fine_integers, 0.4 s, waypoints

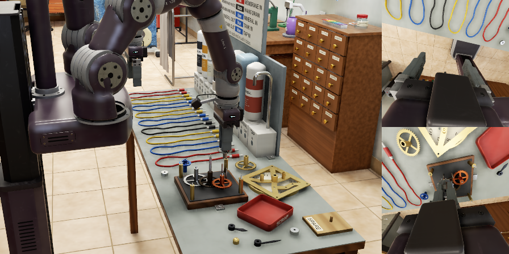R 424 -66 137, 0 0 -100, -4 -100 0, 11. L 238 355 235, 0 0 -100, -1 -100 0, 94. Base. Camera -47 -1241 711, 27 88 -38, 96 -29 1
42398,-6556,13740,31375,-661,-48,1120,23755,35517,23513,31367,-140,-71,9400,0,0,0

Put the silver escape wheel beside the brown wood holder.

43369,1845,11775,31364,-834,-35,18,23808,35516,23499,31415,-4,-12,9400,10,41,-1
